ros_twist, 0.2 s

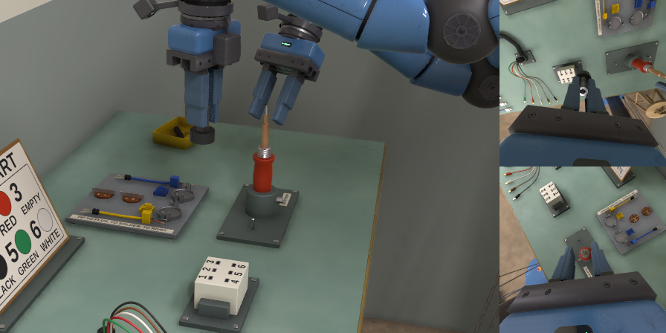R 489 -238 182, 43 39 -81, 67 -74 0, 32. L 623 -85 240, 0 0 -100, -75 -66 0, 16. Base. Camera 816 876 593, -24 -88 -40, -97 24 5

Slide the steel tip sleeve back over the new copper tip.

right_twist: {linear: {x: -0.059, y: -0.055, z: 0.028}, angular: {x: 0.00, y: 0.00, z: 0.00}}
right_gripper: {position: 0.032}
left_twist: {linear: {x: -0.064, y: -0.070, z: 0.003}, angular: {x: 0.00, y: 0.00, z: -0.13}}
left_gripper: {position: 0.000}
cmd_vel: {linear: {x: 0.000, y: 0.000}, angular: {z: 0.00}}
